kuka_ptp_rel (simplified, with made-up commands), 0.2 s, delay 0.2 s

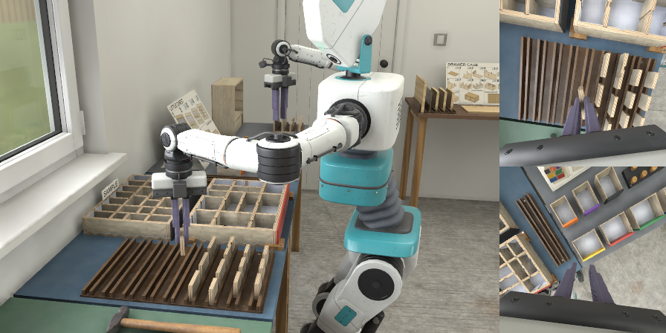R joints 118 72 -100 106 -77 104 62, 400 -379 239, 0 0 -100, -45 -89 0, 30. L joints 89 80 -91 105 -91 89 -36, 401 438 103, 0 1 -100, -87 -49 0, 9. Torso joints 332. Base. Camera -151 1438 666, 33 -89 -32, -94 -35 0

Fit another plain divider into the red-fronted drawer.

R: PTP_REL {A1 0.04, A2 0.02, A3 0.01, A4 0.06, A5 0.02, A6 0.02, A7 0.05}
L: PTP_REL {A1 -0.52, A2 -5.35, A3 0.75, A4 0.88, A5 0.10, A6 0.42, A7 14.35}
L: GRIP(0.0)
